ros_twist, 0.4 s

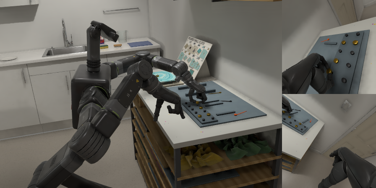R 340 -339 185, 0 1 -100, 100 0 0, 65, tips 15 -9 124, 15 99 126, 7 44 74, -10 40 66, -21 39 60. L 579 110 28, 1 0 -100, -87 49 -1, 5, tips 17 -32 106, 18 -61 108, 6 -44 66, -10 -40 59, -21 -39 53. Base. Camera 181 -1267 645, 5 93 -36, 99 -9 -7

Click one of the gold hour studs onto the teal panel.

right_twist: {linear: {x: 0.000, y: 0.000, z: 0.000}, angular: {x: 0.00, y: 0.00, z: 0.00}}
right_gripper: {position: 0.065}
right_thumb: {thumb_x: 0.000, thumb_y: 0.000, thumb_z: 0.000}
right_index: {index_x: 0.000, index_y: 0.000, index_z: 0.000}
right_middle: {middle_x: 0.000, middle_y: 0.000, middle_z: 0.000}
right_ring: {ring_x: 0.000, ring_y: 0.000, ring_z: 0.000}
right_little: {little_x: 0.000, little_y: 0.000, little_z: 0.000}
left_twist: {linear: {x: 0.000, y: -0.001, z: 0.015}, angular: {x: 0.00, y: 0.00, z: 0.00}}
left_gripper: {position: 0.000}
left_thumb: {thumb_x: 0.000, thumb_y: 0.000, thumb_z: 0.000}
left_index: {index_x: 0.000, index_y: 0.000, index_z: 0.000}
left_middle: {middle_x: 0.000, middle_y: -0.003, middle_z: -0.006}
left_ring: {ring_x: -0.002, ring_y: -0.003, ring_z: -0.004}
left_little: {little_x: -0.001, little_y: -0.004, little_z: -0.003}
cmd_vel: {linear: {x: 0.000, y: 0.000}, angular: {z: 0.000}}
